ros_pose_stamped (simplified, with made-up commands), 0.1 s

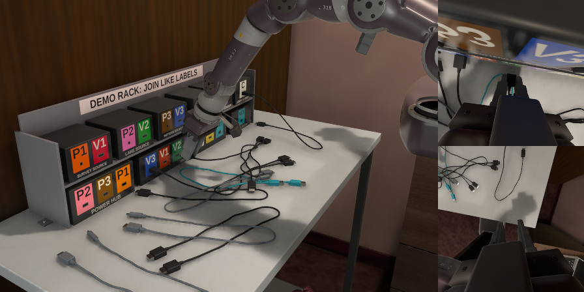R 333 -300 293, 27 11 -96, 34 -94 -1, 29. L 648 130 48, 42 -1 -91, -1 -100 1, 19. Base. Camera 38 977 490, 48 -79 -38, -85 -52 1
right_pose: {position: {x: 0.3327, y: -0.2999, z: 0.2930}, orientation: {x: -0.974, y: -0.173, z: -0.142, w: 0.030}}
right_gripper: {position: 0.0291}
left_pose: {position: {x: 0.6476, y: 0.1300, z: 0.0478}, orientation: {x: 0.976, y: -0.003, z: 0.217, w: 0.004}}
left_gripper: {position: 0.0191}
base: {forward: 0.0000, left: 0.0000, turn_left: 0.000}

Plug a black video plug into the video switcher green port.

right_pose: {position: {x: 0.3332, y: -0.2995, z: 0.2929}, orientation: {x: -0.974, y: -0.173, z: -0.142, w: 0.030}}
left_pose: {position: {x: 0.6555, y: 0.1325, z: 0.0458}, orientation: {x: 0.976, y: -0.006, z: 0.217, w: 0.004}}
left_gripper: {position: 0.0004}
base: {forward: -0.0001, left: 0.0000, turn_left: 0.000}
